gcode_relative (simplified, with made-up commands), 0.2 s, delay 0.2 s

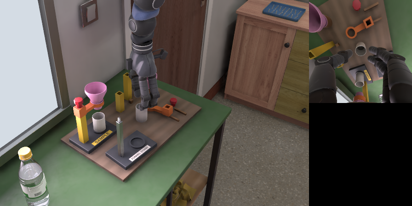R 592 -568 100, 1 0 -100, -45 89 -1, 44, tips 0 -34 177, 15 33 178, -15 33 178. Base. Camera 552 358 804, 0 -79 -62, -100 -1 2

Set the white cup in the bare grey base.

G91 G1 X1.2 Y-0.3 Z-15.2 A0.0 B0.0 C0.0 S44.2
